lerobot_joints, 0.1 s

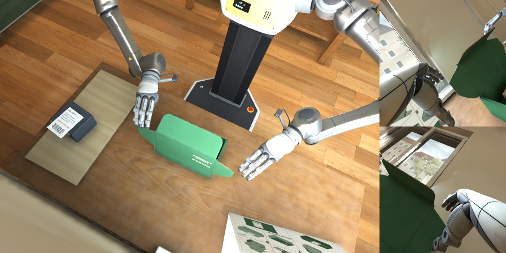R joints 77 57 -119 106 -49 -66 146, 679 -139 209, 75 29 -59, 56 21 80, 86, tips 10 0 134, 25 103 135, 6 102 135, -11 102 131. L joints 48 75 -80 112 -37 -28 118, 648 236 202, 54 -23 -81, -74 34 -58, 97, tips 9 5 134, 25 -108 136, 6 -107 136, -11 -108 132. Torso joints 754. Base. Camera 1013 119 989, -44 -14 -88, -45 89 9
{"right_j1.pos": 76.8, "right_j2.pos": 57.4, "right_j3.pos": -119.3, "right_j4.pos": 106.0, "right_j5.pos": -49.2, "right_j6.pos": -65.8, "right_j7.pos": 146.1, "right_grip.pos": 83, "right_thumb_x.pos": 10.4, "right_thumb_y.pos": 0.4, "right_thumb_z.pos": 133.7, "right_index_x.pos": 24.5, "right_index_y.pos": 103.1, "right_index_z.pos": 135.3, "right_middle_x.pos": 6.5, "right_middle_y.pos": 101.9, "right_middle_z.pos": 135.2, "right_ring_x.pos": -11.1, "right_ring_y.pos": 102.1, "right_ring_z.pos": 131.4, "left_j1.pos": 48.5, "left_j2.pos": 75.5, "left_j3.pos": -79.7, "left_j4.pos": 112.5, "left_j5.pos": -36.9, "left_j6.pos": -28.5, "left_j7.pos": 118.4, "left_grip.pos": 93, "left_thumb_x.pos": 9.4, "left_thumb_y.pos": 5.4, "left_thumb_z.pos": 134.3, "left_index_x.pos": 24.9, "left_index_y.pos": -107.6, "left_index_z.pos": 135.6, "left_middle_x.pos": 6.5, "left_middle_y.pos": -107.5, "left_middle_z.pos": 135.5, "left_ring_x.pos": -11.3, "left_ring_y.pos": -107.9, "left_ring_z.pos": 131.7, "t1.pos": 753.7, "forward.pos": 0.0, "left.pos": 0.0, "turn_left.pos": 0.0}

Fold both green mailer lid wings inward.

{"right_j1.pos": 77.0, "right_j2.pos": 57.9, "right_j3.pos": -118.6, "right_j4.pos": 101.9, "right_j5.pos": -51.9, "right_j6.pos": -61.6, "right_j7.pos": 150.2, "right_grip.pos": 87, "right_thumb_x.pos": 9.4, "right_thumb_y.pos": -3.8, "right_thumb_z.pos": 133.7, "right_index_x.pos": 24.5, "right_index_y.pos": 105.9, "right_index_z.pos": 135.3, "right_middle_x.pos": 6.5, "right_middle_y.pos": 106.2, "right_middle_z.pos": 135.2, "right_ring_x.pos": -11.1, "right_ring_y.pos": 106.7, "right_ring_z.pos": 131.4, "left_j1.pos": 39.5, "left_j2.pos": 71.5, "left_j3.pos": -69.0, "left_j4.pos": 105.9, "left_j5.pos": -56.5, "left_j6.pos": -28.7, "left_j7.pos": 131.8, "left_grip.pos": 99, "left_thumb_x.pos": 8.6, "left_thumb_y.pos": 8.4, "left_thumb_z.pos": 133.3, "left_index_x.pos": 24.9, "left_index_y.pos": -110.6, "left_index_z.pos": 135.6, "left_middle_x.pos": 6.5, "left_middle_y.pos": -111.3, "left_middle_z.pos": 135.5, "left_ring_x.pos": -11.3, "left_ring_y.pos": -111.2, "left_ring_z.pos": 131.6, "t1.pos": 753.1, "forward.pos": 0.0, "left.pos": -0.1, "turn_left.pos": 0.0}
